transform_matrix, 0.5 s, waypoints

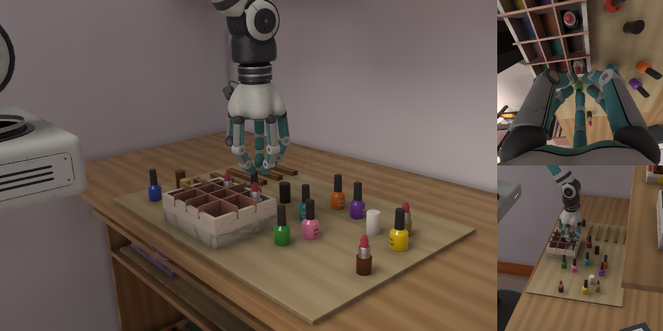R 499 -34 998, 0 1 -100, 50 -87 -1, 24, tips 0 -20 147, 19 -6 146, 12 16 147, -12 16 147, -19 -6 147. Base. Camera -30 -738 1270, 56 78 -30, 80 -60 -5
matrix: 0.865 0.501 0.000 0.499 0.501 -0.865 0.010 -0.034 0.005 -0.009 -1.000 0.998; gripper: 0.024; thumb: 0.000 -0.020 0.147; index: 0.019 -0.006 0.146; middle: 0.012 0.016 0.147; ring: -0.012 0.016 0.147; little: -0.019 -0.006 0.147
base: 0.000 0.000 0.000

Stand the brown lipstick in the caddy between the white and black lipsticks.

matrix: 0.865 0.501 -0.001 0.510 0.501 -0.865 0.004 -0.220 0.001 -0.004 -1.000 0.977; ring: -0.011 0.016 0.147; little: -0.019 -0.006 0.146
